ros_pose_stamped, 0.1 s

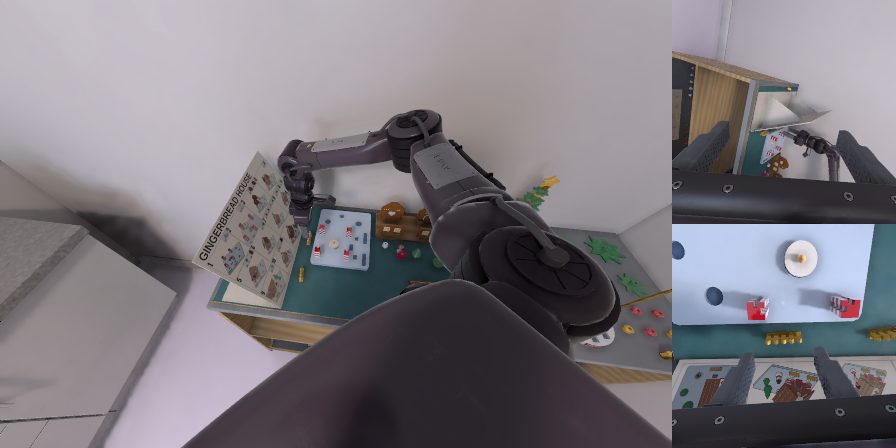R 548 -258 90, 0 0 -100, -75 66 0, 60. L 262 439 365, 66 -56 -50, 45 -23 86, 110. Base. Head -38 52. Camera 113 -45 715, 48 -38 -79, -61 -79 0
right_pose: {position: {x: 0.5479, y: -0.2582, z: 0.0903}, orientation: {x: 0.410, y: -0.912, z: 0.002, w: 0.000}}
right_gripper: {position: 0.0600}
left_pose: {position: {x: 0.2621, y: 0.4394, z: 0.3648}, orientation: {x: 0.763, y: 0.409, z: 0.184, w: 0.465}}
left_gripper: {position: 0.1100}
base: {forward: 0.0000, left: 0.0000, turn_left: 0.000}
head: {pan: -0.662, tilt: 0.907}

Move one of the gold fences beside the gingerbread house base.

right_pose: {position: {x: 0.5477, y: -0.2590, z: 0.0778}, orientation: {x: 0.402, y: -0.916, z: 0.002, w: 0.001}}
left_pose: {position: {x: 0.2625, y: 0.4397, z: 0.3645}, orientation: {x: 0.763, y: 0.409, z: 0.184, w: 0.465}}
base: {forward: -0.0002, left: -0.0001, turn_left: 0.000}
